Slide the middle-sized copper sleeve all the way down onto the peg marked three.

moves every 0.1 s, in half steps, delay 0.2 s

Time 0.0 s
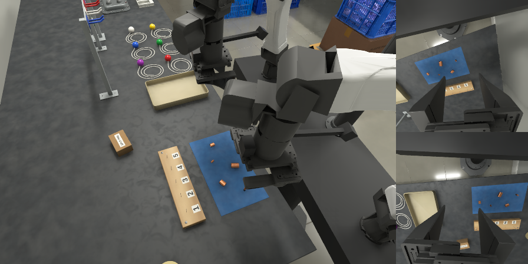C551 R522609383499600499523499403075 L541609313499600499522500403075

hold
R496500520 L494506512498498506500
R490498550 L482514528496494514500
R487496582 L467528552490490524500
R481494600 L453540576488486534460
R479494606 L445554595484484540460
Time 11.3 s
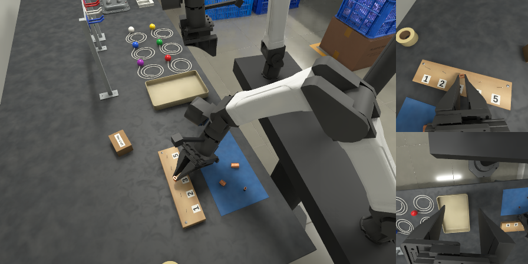C551 R512609427500600500523500403075 L485646325450575457430493571012

L504526492
hold
hold
L504520494498500496513
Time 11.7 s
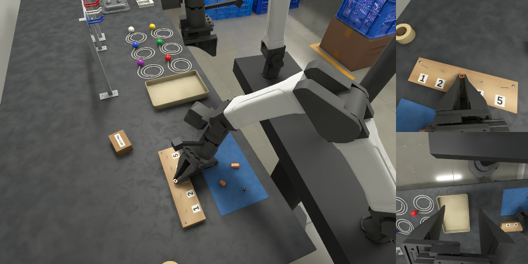C551 R512609427500600500523500403075 L485650325450575456430495571012

hold
hold
hold
L504514494
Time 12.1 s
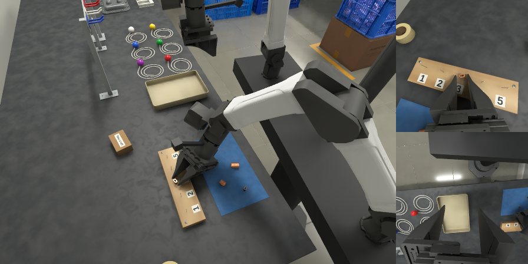C551 R512609427500600500523500403075 L485650325450575456429495571025

L502502494
L500484494
L500458494
L498426496500500498540
L506396496502500502540
L516380494504500506540
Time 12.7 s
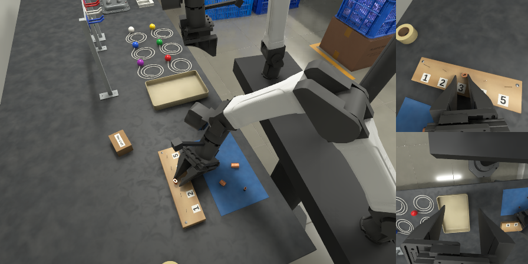C551 R512609427500600500523500403075 L486647324453576454429499571031

L526388494504500506522
L532410490
L532448492
hold
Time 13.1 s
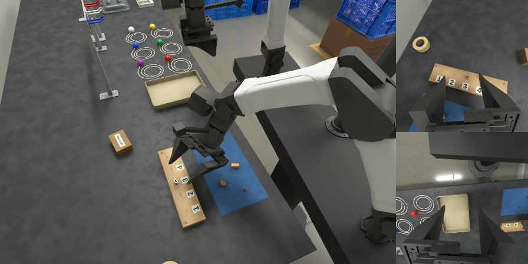C551 R512609427500600500523500403075 L489630323451575456429496571075

L512492498
hold
hold
hold
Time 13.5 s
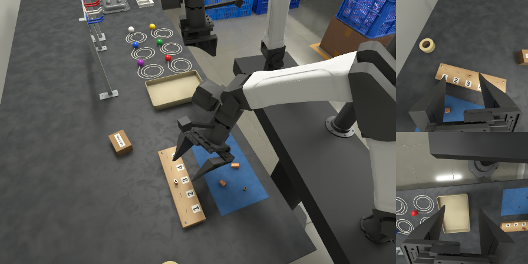C551 R512609427500600500523500403075 L491628322452575455429497571075

hold
hold
hold
hold
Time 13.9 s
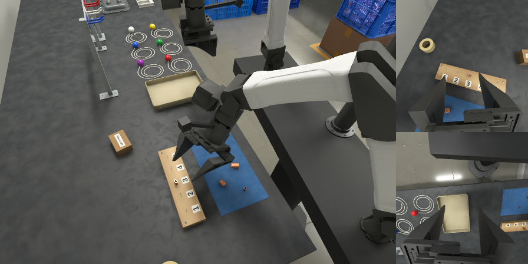C551 R512609427500600500523500403075 L491628322452575455429497571075

hold
hold
hold
hold
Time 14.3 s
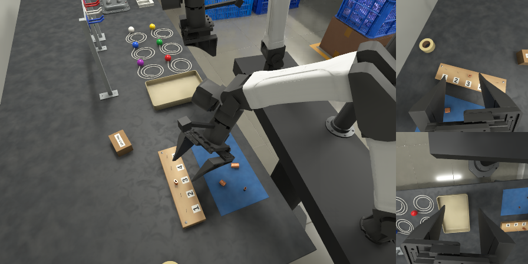C551 R512609427500600500523500403075 L491628322452575455429497571075

done
